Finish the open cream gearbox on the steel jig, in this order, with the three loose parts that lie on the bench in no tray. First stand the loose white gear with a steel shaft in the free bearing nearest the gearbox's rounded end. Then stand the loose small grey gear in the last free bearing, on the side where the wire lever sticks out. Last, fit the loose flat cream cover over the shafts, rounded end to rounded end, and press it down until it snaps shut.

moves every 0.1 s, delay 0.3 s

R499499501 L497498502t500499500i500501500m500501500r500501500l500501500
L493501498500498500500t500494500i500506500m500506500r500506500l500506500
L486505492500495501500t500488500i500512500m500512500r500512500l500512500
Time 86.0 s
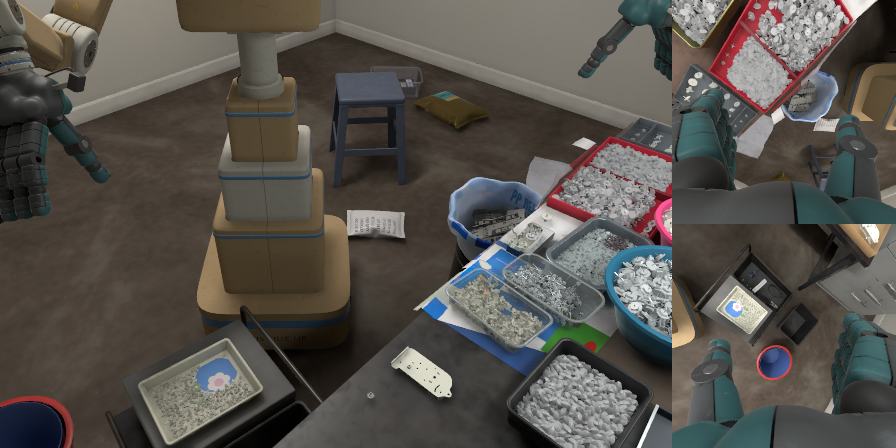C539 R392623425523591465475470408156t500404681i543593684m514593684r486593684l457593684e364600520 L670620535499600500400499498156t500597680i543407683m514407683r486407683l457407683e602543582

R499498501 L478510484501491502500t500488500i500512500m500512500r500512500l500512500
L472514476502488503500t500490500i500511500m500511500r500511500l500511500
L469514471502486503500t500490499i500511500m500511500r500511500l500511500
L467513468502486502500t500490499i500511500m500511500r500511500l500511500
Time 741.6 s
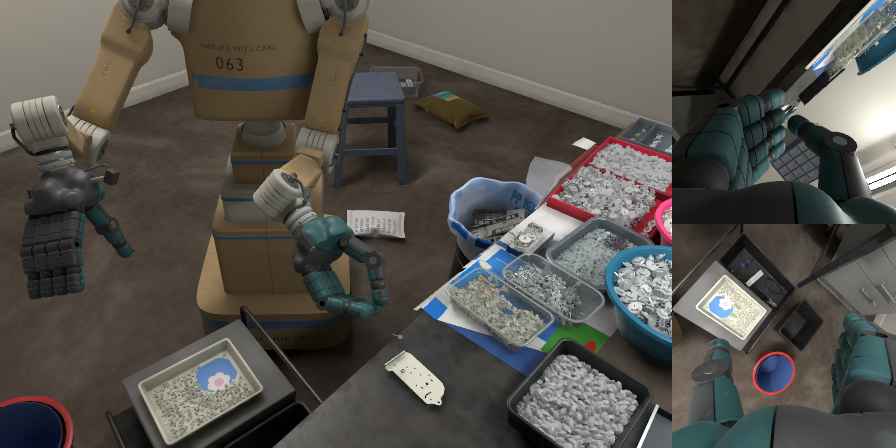C539 R391667426522588457475463411156t500404681i543593684m514593684r486593684l457593684e357656519 L519673408563539433570435528003t500519681i543491682m514491682r486491682l457491682e493669531

R500473501e505476497 L501474501e503474495
R501477501e505477498 L501477501e503475495
R501480501e506479499 L501480501e502476496
R501483501e506480500 L501484501e503476497
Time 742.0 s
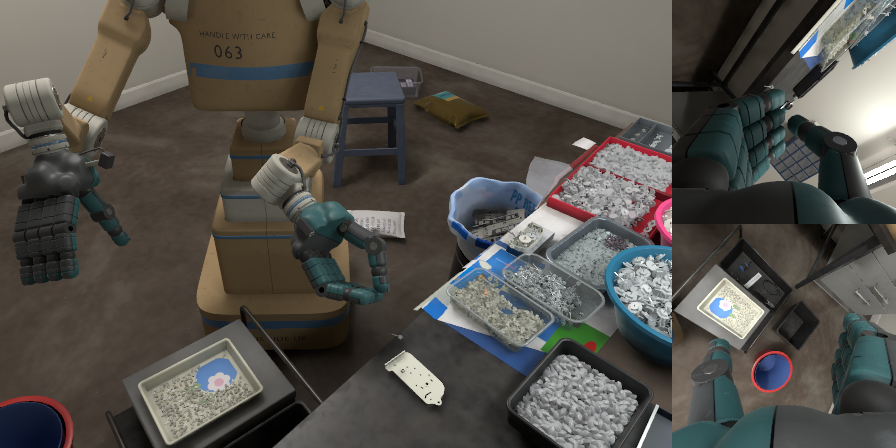C539 R391658426522587456475462411156t500404681i543593684m514593684r486593684l457593684e357647519 L519663408563539433570435528003t500519681i543491682m514491682r486491682l457491682e493661531

R501489501e506485501 L501490501e503480498
hold
hold
hold
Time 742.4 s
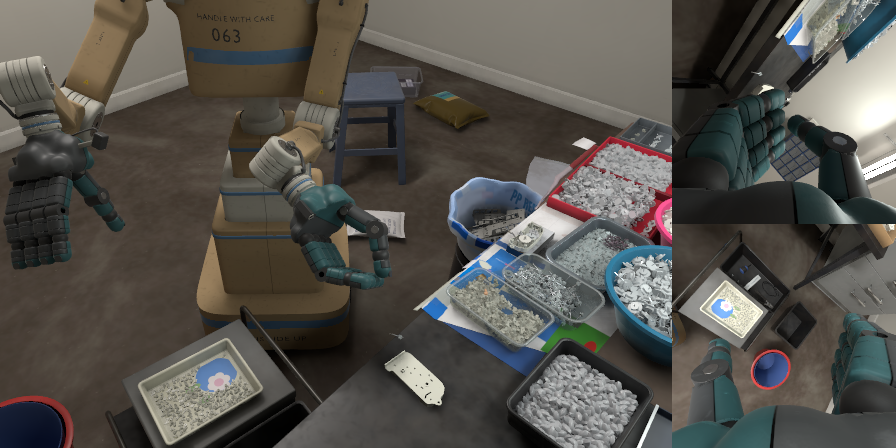C539 R391649426522587457475462411156t500404681i543593684m514593684r486593684l457593684e359638519 L519655408563539433570435528003t500519681i543491682m514491682r486491682l457491682e493651531

hold
L500497502
L503500499
L509506493500501499500
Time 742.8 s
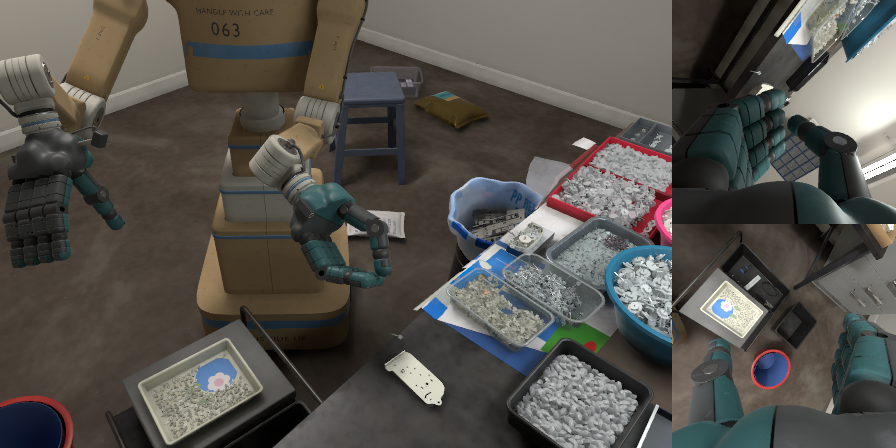C539 R391649426522587457475462411156t500404681i543593684m514593684r486593684l457593684e359637520 L519654408563539433570435528003t500519681i543491682m514491682r486491682l457491682e493649531

L511510491500501498500
L509513493500502497500
L504515496500503495500
R500498502 L501519500499503493500
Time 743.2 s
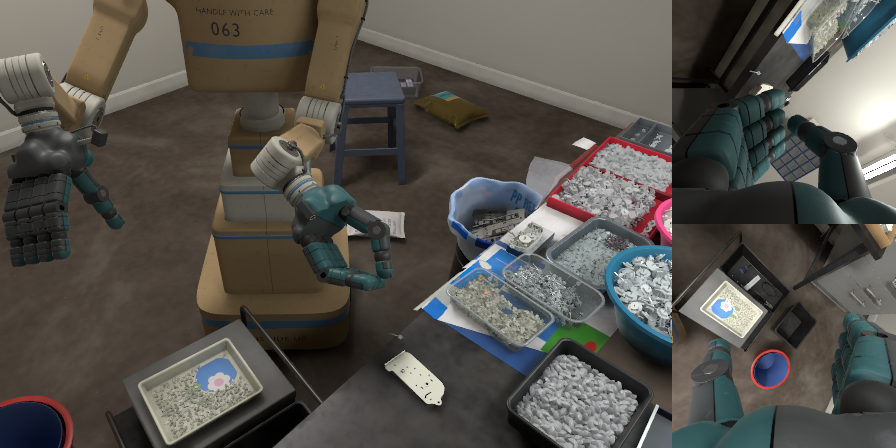C539 R391648426522587456475462411156t500404681i543593684m514593684r486593684l457593684e359637520 L520655406563539433570434528003t500519681i543491682m514491682r486491682l457491682e495649530

L497521502499504492500
L496521503500504492500
L496521504500504493500
L496521505499504494500
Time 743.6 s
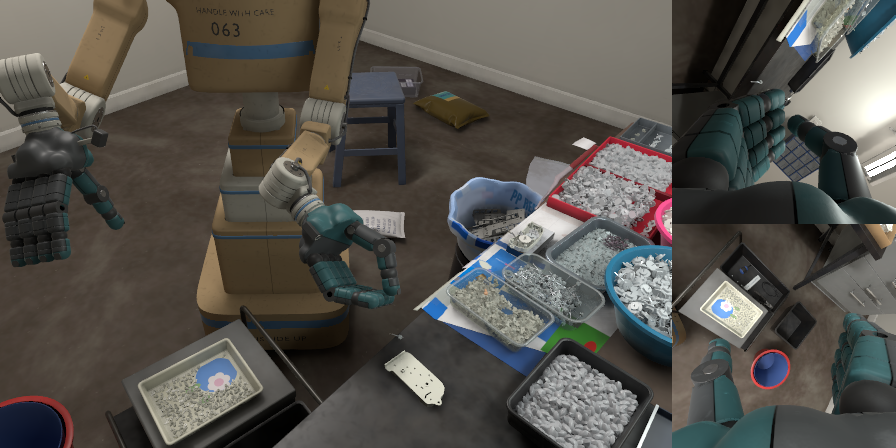C539 R391649426522587456475462411156t500404681i543593684m514593684r486593684l457593684e359637520 L522663403564534431565429526003t500519681i543491682m514491682r486491682l457491682e497650531

L497521506499503495500
L497520505500502496500
L498519503500501497500
L499517503
